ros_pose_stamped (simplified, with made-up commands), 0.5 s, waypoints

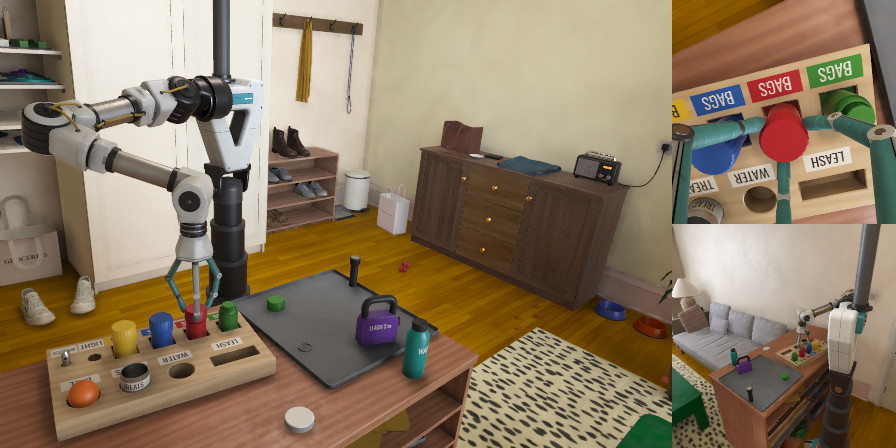R 392 -432 104, 0 0 -100, 89 45 0, 45, tips 0 -29 199, 25 14 199, -26 15 199. Base. Camera 1262 -1061 738, -56 75 -35, 78 62 8
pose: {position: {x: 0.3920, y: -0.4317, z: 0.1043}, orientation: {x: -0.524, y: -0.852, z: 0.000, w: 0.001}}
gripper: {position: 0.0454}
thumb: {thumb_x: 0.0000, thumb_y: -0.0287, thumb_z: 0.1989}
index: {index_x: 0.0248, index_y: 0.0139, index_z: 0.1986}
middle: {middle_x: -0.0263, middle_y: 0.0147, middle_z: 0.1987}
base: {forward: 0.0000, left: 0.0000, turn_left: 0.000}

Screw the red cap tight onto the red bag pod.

pose: {position: {x: 0.3932, y: -0.4307, z: 0.1004}, orientation: {x: -0.930, y: -0.368, z: 0.001, w: 0.001}}
gripper: {position: 0.0310}
thumb: {thumb_x: 0.0000, thumb_y: -0.0122, thumb_z: 0.1949}
index: {index_x: 0.0017, index_y: 0.0009, index_z: 0.1910}
middle: {middle_x: -0.0047, middle_y: 0.0016, middle_z: 0.1918}
base: {forward: 0.0000, left: 0.0006, turn_left: 0.000}
